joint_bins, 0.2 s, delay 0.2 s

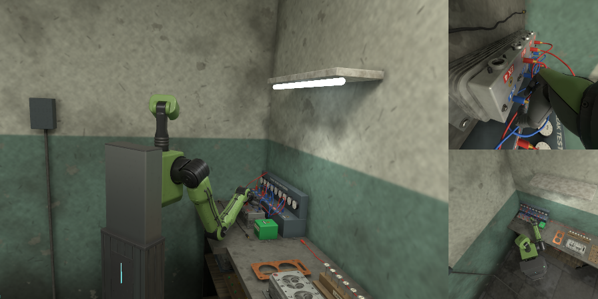R joints 22 4 98 -56 -65, 668 -226 903, 59 -59 -54, 71 71 0, 15, tips 17 26 106, 17 68 108, 6 44 74, -10 40 66. Torso joints 666. Base. Camera -886 -889 1513, 84 51 -16, 52 -85 5

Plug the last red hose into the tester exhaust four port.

125 125 146 114 134 49 127 126 128 127 130 128 128 128 128 128 128 128 128 128 128 128
